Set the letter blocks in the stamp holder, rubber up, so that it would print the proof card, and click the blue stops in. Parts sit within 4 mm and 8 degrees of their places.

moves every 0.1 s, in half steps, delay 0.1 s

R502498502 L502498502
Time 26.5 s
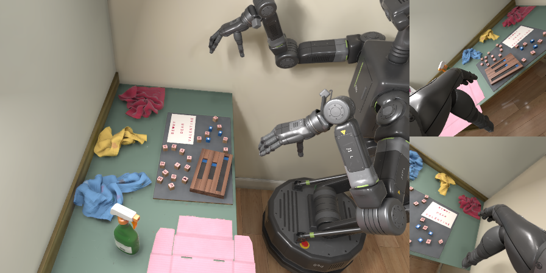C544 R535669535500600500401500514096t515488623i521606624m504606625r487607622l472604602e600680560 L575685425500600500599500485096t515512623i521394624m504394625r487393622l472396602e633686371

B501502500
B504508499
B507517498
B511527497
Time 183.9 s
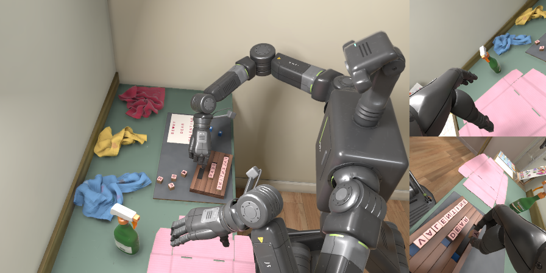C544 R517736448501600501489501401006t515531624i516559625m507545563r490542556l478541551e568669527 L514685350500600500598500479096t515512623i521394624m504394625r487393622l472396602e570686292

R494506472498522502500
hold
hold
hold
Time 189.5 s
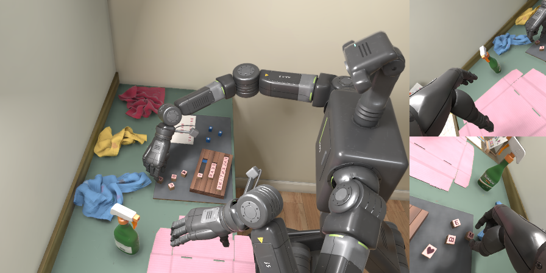C544 R480742440500600500463500407015t515526625i515568626m506543574r490541566l479539560e553677500 L514685350500600500598500479096t515512623i521394624m504394625r487393622l472396602e570686292

R502522502
R502516502
R502510502
hold
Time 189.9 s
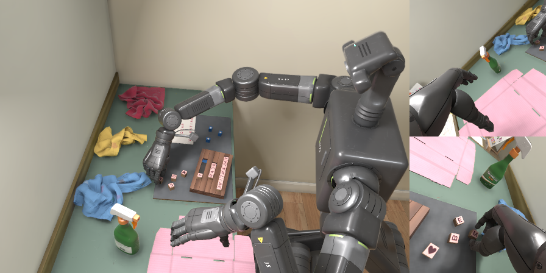C544 R480746440500600500463500407015t515526625i515568626m506543574r490541566l479539560e553679499 L514685350500600500598500479096t515512623i521394624m504394625r487393622l472396602e570686292

hold
hold
Rt500504500i500495500
Rt500506500i500493500
Ri500493500
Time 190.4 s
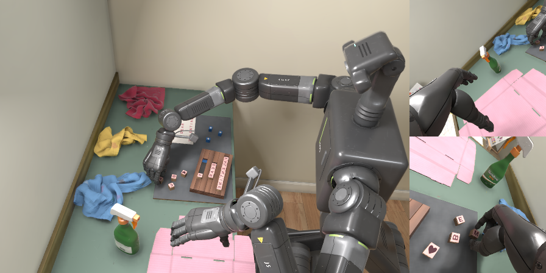C544 R480747440500600500463500407012t515528625i515566626m506543574r490541566l479539560e553679499 L514685350500600500598500479096t515512623i521394624m504394625r487393622l472396602e570686292

Rt500505500i501493500
Rt500505500i501493500
Rt501504499i501495498
Rt501509497i502490496m500500498r500500498l500500498
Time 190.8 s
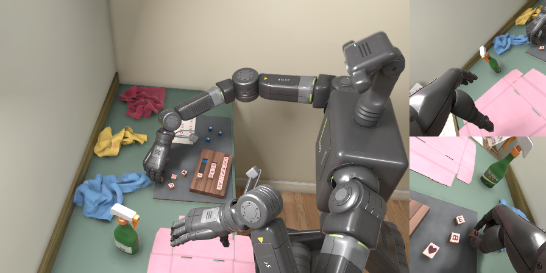C544 R480747440500600500463500407006t515531625i515560627m506543574r490541566l479539560e553679499 L514685350500600500598500479096t515512623i521394624m504394625r487393622l472396602e570686292

Rt501514495i502486494m500500497r500500497
R502494502i502487495m500500497l501500497
R502480502i502488496m500500497r500500497
R502464502500502502500t501513496m500500497r500500497l501501497
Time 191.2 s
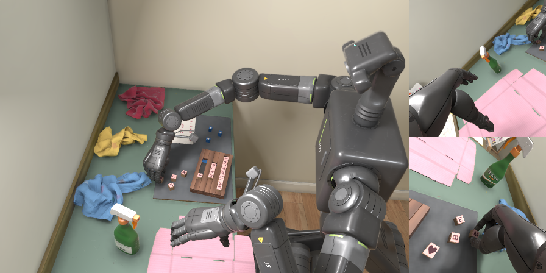C544 R480746440500600500463500407005t515532624i516559625m506543571r490541563l479539557e553679499 L514685350500600500598500479096t515512623i521394624m504394625r487393622l472396602e570686292

R506446501500506502500m500500497
R513440504500514500500t502513496m500500497r500500497l500500498
R529452508500532500500m500500497l500500498e515440553
R546474512500548500500e520422558
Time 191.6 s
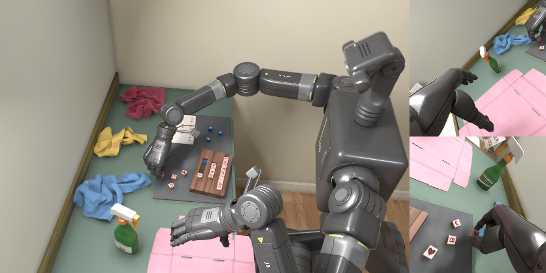C544 R481737441499600500457500409005t515532624i516559626m506544567r490540560l479540554e554671505 L514685350500600500598500479096t515512623i521394624m504394625r487393622l472396602e570686292

R554492513500554500500m500500497r500501498l500501498e520410548
R552496511498550498500e513410523
R548498510498548498500e511420511
R548498510498548498500m500501498r499501499l500501499e511442509
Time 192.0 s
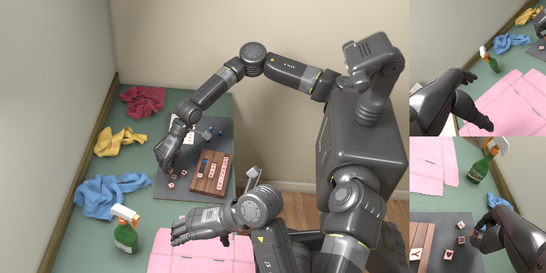C544 R490736443499600501431500428005t515532624i516560626m506544564r490541557l479541552e557655512 L515685350500600500598500479096t515512623i521394624m504394625r487393622l472396602e570686292

R550500512500550498500e515480520
R550500512500552500500e519520534
R552498513500558500500r500501499e519544538
R561498516500570500500
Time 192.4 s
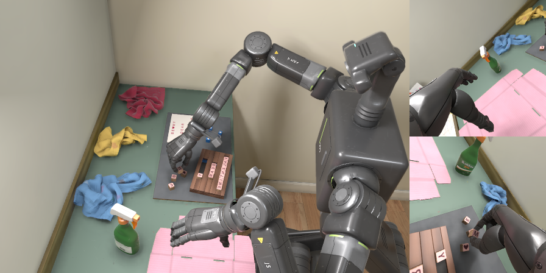C544 R500736445500600501412500453005t515532624i516560626m507545562r490542557l478542551e561655517 L514685350500600500598500479096t515512623i521394624m504394625r487393622l472396602e570686292

R569496517498578500500
R573500517498582502500
R567502516500572502500e490520487
R552508511502556500500e485514480
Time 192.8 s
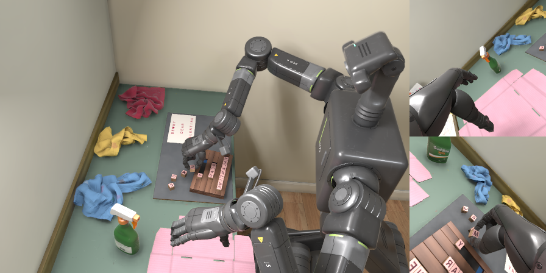C544 R512736448499600499400499500005t515532624i516560626m507545562r490543556l478542551e562662519 L514685350500600500598500479096t515512623i521394624m504394625r487393622l472396602e570686292

R533508508502536498500
R517508504
R506502503
R502500502500500500500
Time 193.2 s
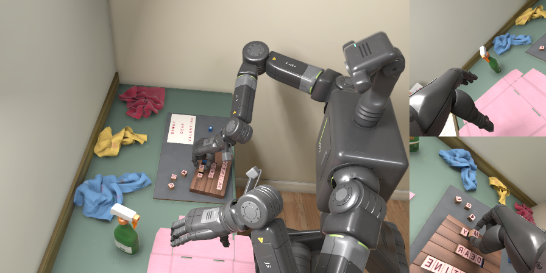C544 R517737449500600500402500521005t515532624i516560626m507545562r490543556l478542551e560663517 L514685350500600500598500479096t515512623i521394624m504394625r487393622l472396602e570686292

R502498502
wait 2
R500502502500502500500
R500506502502504502500
R500510500502504502500
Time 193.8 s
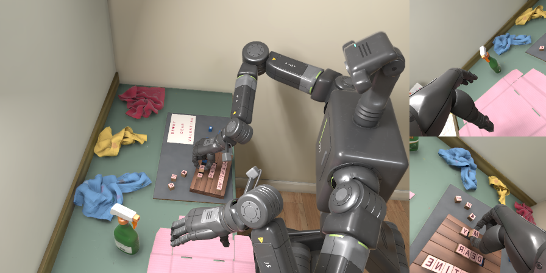C544 R517738449500600500402500522005t515532624i516560626m507545562r490543556l478542551e560663517 L515685350500600500598500479096t515512623i521394624m504394625r487393622l472396602e570686292

R502510500502504502500
R502510502
R502510502
R500510502
